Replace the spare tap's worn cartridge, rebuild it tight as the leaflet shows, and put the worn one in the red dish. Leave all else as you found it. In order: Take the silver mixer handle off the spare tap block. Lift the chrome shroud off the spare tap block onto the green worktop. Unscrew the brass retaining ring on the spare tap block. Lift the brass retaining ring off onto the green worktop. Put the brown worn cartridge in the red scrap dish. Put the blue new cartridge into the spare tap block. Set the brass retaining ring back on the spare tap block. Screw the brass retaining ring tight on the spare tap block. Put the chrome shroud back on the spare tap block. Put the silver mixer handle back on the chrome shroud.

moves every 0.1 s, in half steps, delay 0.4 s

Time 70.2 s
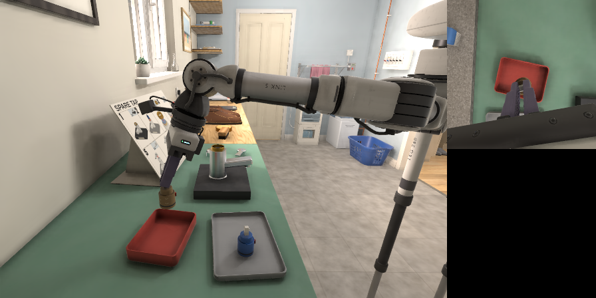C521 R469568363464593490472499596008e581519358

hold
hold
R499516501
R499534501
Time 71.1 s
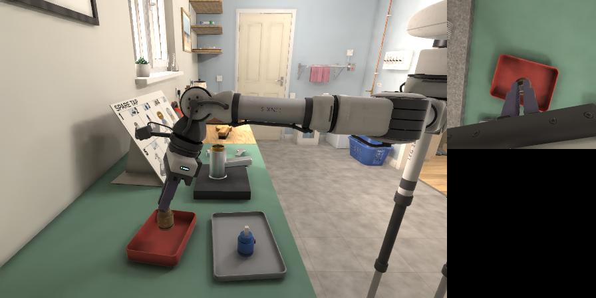C521 R469577363464593489470499595008e580524358

hold
hold
R500502500
R500504500500500500518
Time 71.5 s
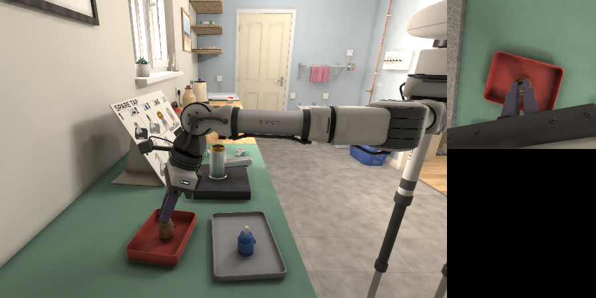C521 R469582363464593489470499595008e580526357

hold
hold
hold
hold
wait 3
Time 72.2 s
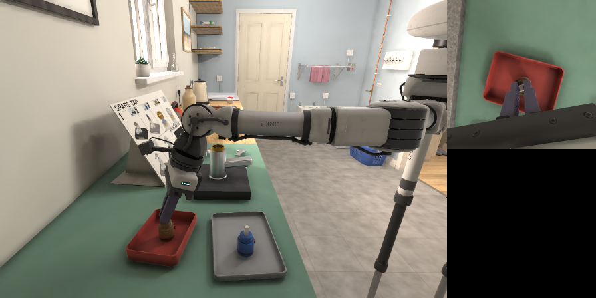C521 R469583363464593489470499595026e580527357

R500496500
R500480500
R503460500500500500534
R508448500500502500500
R520448496499504499500
R545462490500504497500
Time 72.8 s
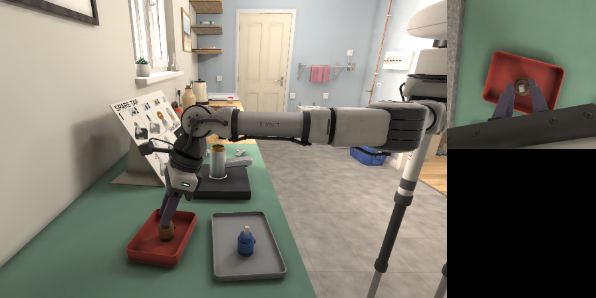C521 R469581363464593489470499595026e580526357

R569478484501506499500
R587488479500508500500e579492434
R595496479501508499500e585496437
R600502477501506499500e588498442
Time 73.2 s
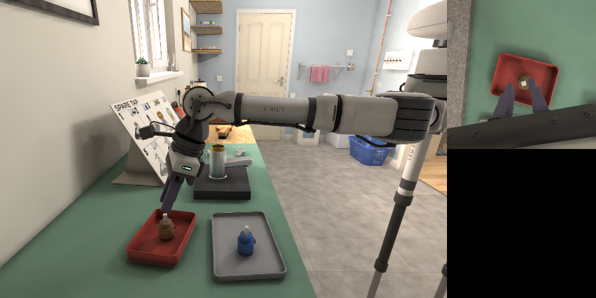C521 R472571362464593489472500596037e585520354

R600504477500506497500e590502449
R593504479500506497500e586498460
R583502481501506499500e578498468
R565502486501504499500
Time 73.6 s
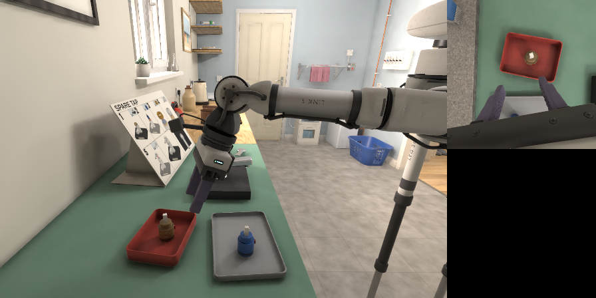C521 R491569358464593492477500597060e603518340

R546502491501504499500
R522502496
R507502498
hold
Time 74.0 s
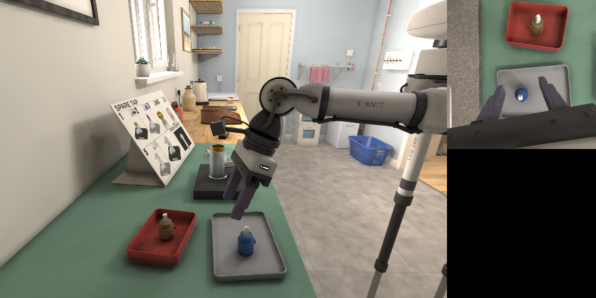C521 R510569353464593493481500598060e620518333

hold
R499516499501506499500
R497534500500512497465
R496546499499512499500
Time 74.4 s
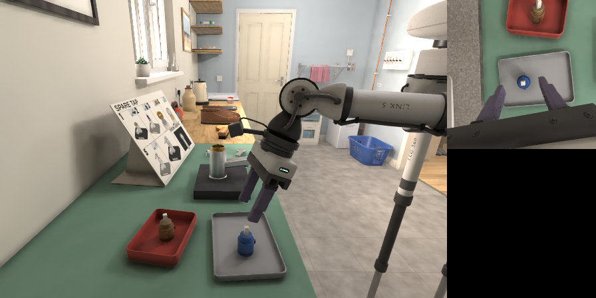C521 R514570353464593494482500598060e623518332

R497548500499510501500
R499542501
R500530500500502500500
R500514500
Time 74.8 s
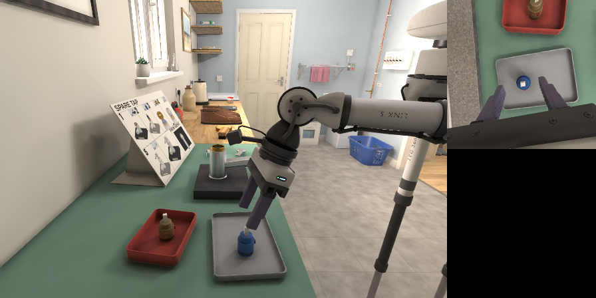C521 R514576352465594496489500599060e622522332

R500504500
R500500500
R500500500500500500475
hold
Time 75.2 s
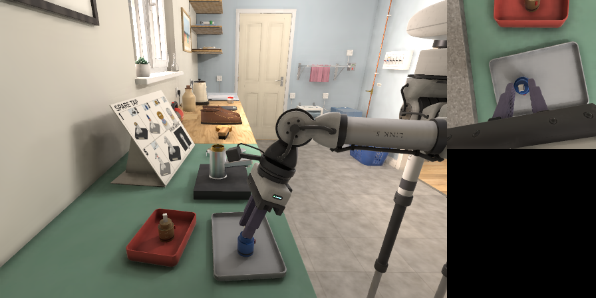C521 R513582353465594497491500600025e622525331

hold
hold
hold
hold
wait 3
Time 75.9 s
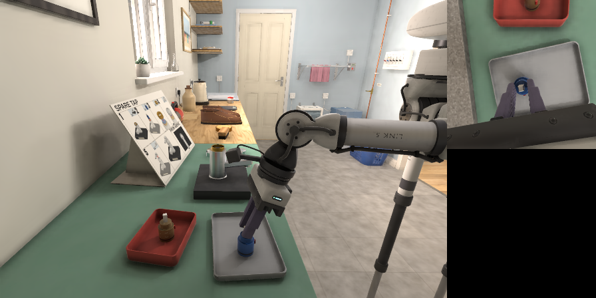C521 R513582353465593497491500600009e622525331

hold
R500478500
R500456500
R500434506
R496420516500502500500
R492414536500504500500
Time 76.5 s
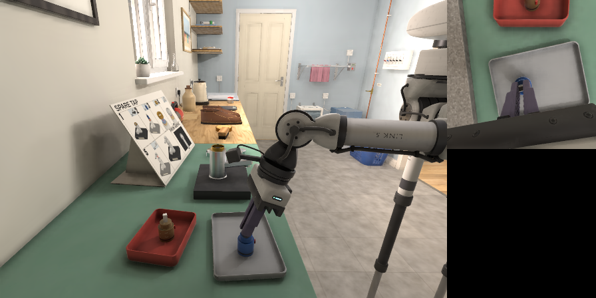C521 R513581353465593497491500600008e622525331

R487418556500506500500
R483430574
R482442587500504500500
R480456596
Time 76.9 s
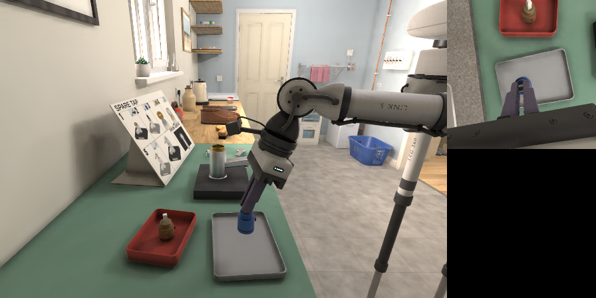C521 R513565356465593497493500600008e621516333

R479468600501504501500
R476476603
R478482604500502500500
R478488604500502500500
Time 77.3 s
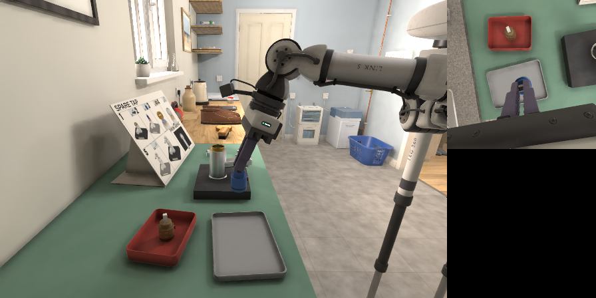C521 R509552374465593498496500600008e612508338

R478490604500504500500
R478494604
R479496603501502501500
R479498597501502501500
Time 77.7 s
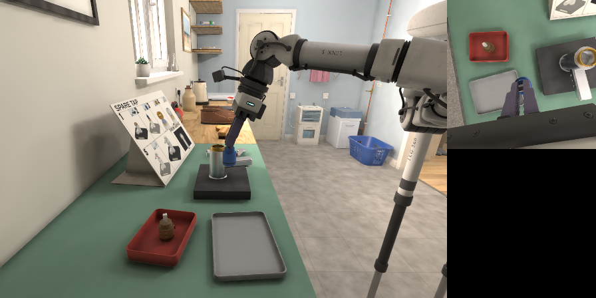C521 R504548397464593499498500600008e600503347

R481500589
R485500570500502500500
R491498549
R495498523
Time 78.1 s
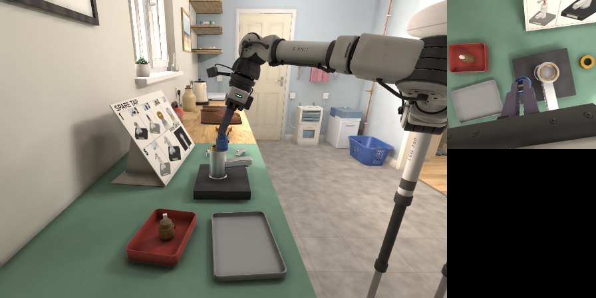C521 R499547421464593500500500600008e588501358

R499500507
hold
hold
R500502500
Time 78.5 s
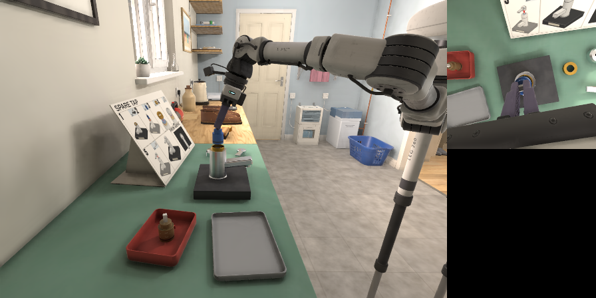C521 R497547430465593500500500600008e582500365

R501506499
R501508499
R501510499
R500510500
R500510500
R500512500
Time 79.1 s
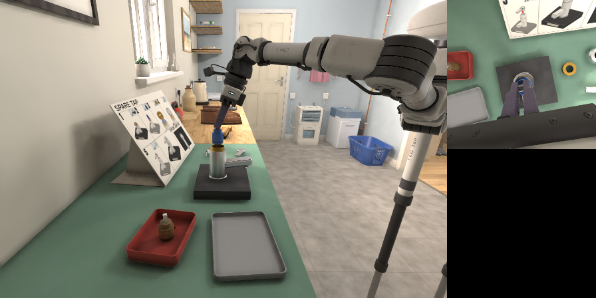C521 R498548430464593500500500600008e582500364

R500512500
R500512500
R500512500
R500510500
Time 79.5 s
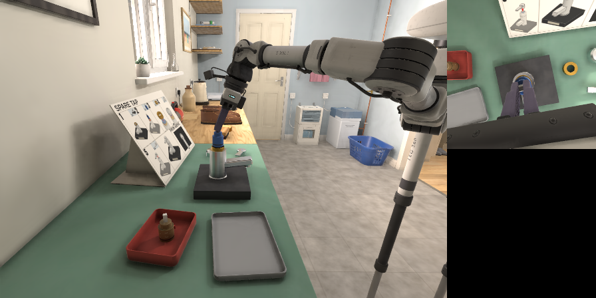C521 R498550430464593500500500600008e582501364

R500510500
R500512500
R500512500
R500510500
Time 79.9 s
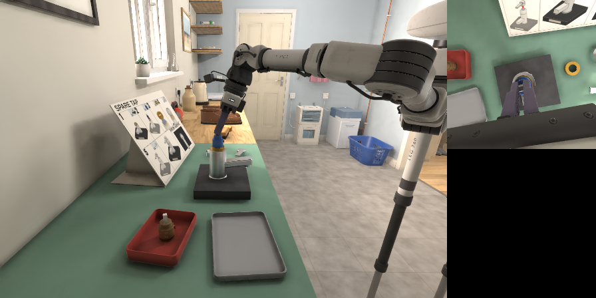C521 R498552429464593500500500600008e581502364

R500510500e497510497
R500510500e497510497
R499510501e497510497
R500510500e499506499
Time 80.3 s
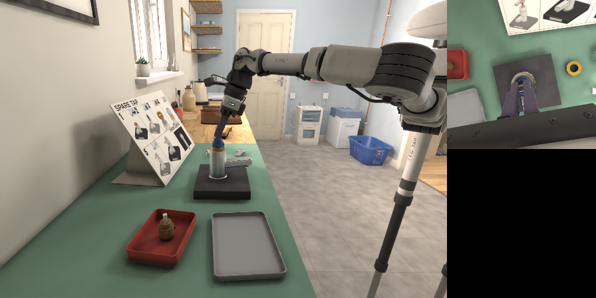C521 R498555429465593500500500600008e581503363

hold
hold
hold
R500502500500500500518
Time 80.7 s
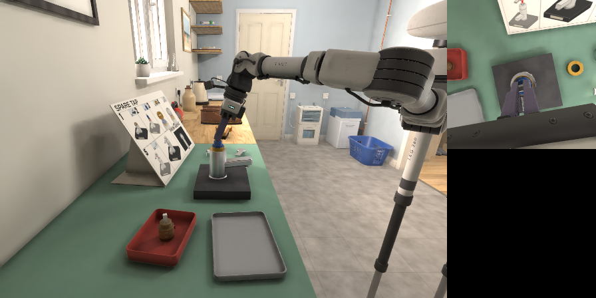C521 R498557429464593500500500600008e581505363

R500500500
hold
R499496501501500499540
R500480500501500499540
R500464503500500500540
R501462517500494497538
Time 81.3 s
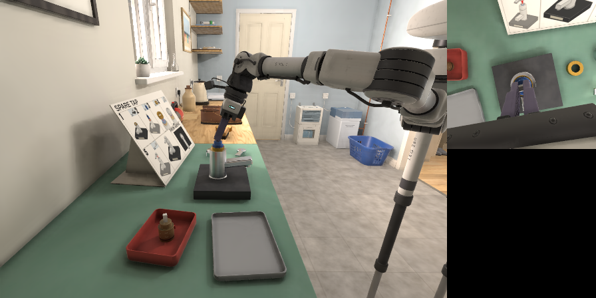C521 R498557429464593500500500600008e581505363

R500470535500486492500
R497484565501480490500
R495496588501478487500
R494506601502474486500
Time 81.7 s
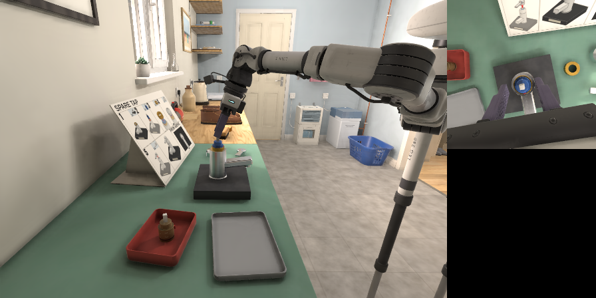C521 R498551431465594500499500600048e580502365

R496516602505470483500
R498538596506466481500
R498562585506464481500
R499582567508466483500
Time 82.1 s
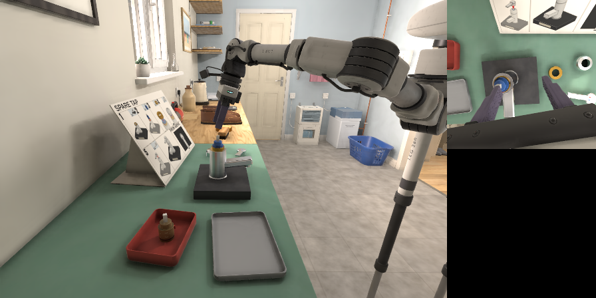C521 R497549448475597496482500598072e571500382

R501594547509468484500
R501598528509472487500
R501592517507478490500
R500572508505484494500
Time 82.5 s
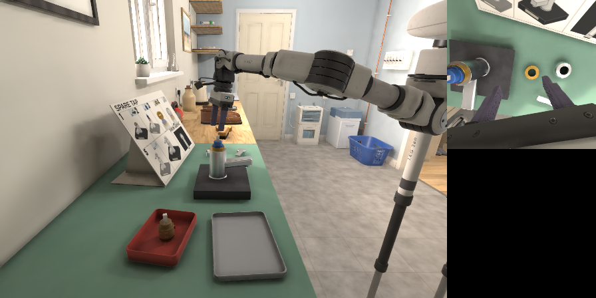C521 R497561466490599495457500590072e562507400

R500550503504490496500
R500524500501494499500
hold
R500500500500500500500
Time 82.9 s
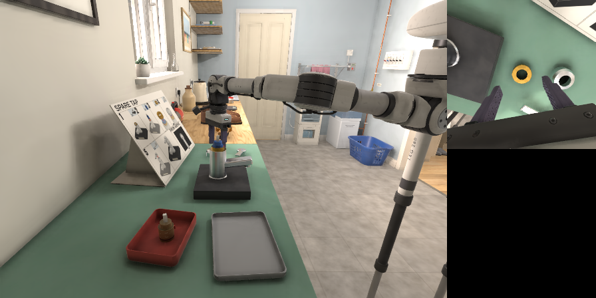C521 R497581471499600499442500581072e559518404

R500500500
R500504500
R500516500
R500532500500500500492
R500542500
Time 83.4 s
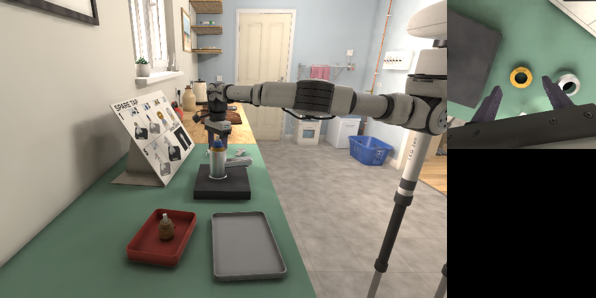C521 R497584471500600500440500580072e558520404

R501542501
R501536501
R500526500
hold
